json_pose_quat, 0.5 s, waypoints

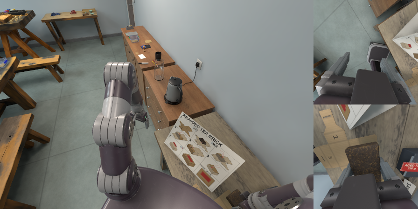R 225 -332 127, 0 0 -100, 78 -63 0, 75. L 392 318 222, 0 0 -100, 0 -100 0, 94. Base. Camera 15 31 930, 61 27 -75, 41 -91 0
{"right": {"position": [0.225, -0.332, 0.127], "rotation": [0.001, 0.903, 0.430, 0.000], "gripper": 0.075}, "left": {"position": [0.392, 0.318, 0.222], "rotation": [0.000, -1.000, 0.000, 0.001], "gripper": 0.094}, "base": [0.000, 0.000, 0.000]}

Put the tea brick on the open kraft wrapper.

{"right": {"position": [0.275, -0.309, 0.128], "rotation": [0.000, 0.892, 0.452, 0.001], "gripper": 0.067}, "left": {"position": [0.391, 0.318, 0.222]}, "base": [-0.034, -0.011, -0.041]}
